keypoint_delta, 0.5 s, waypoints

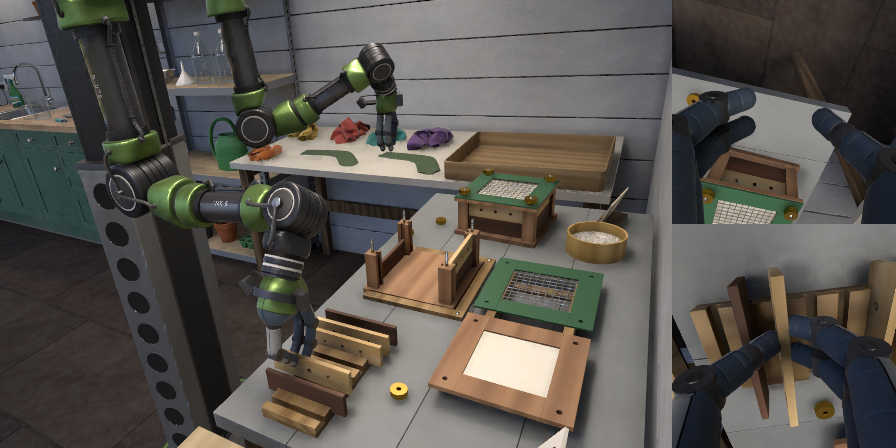R -115 498 629, 4 100 7, 52 -8 85, 1, tips 0 -9 144, 12 9 146, -12 9 147. L 114 361 1343, 0 100 0, 38 0 92, 41, tips 0 30 145, 12 -29 146, -12 -29 146. Base. Camera 565, -4 40 91, 99 10 0

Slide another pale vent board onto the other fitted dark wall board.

R526405543501499506490499502t500528482i500476487m500475487 L500500500t500500500i500500500m500500500 B500500500
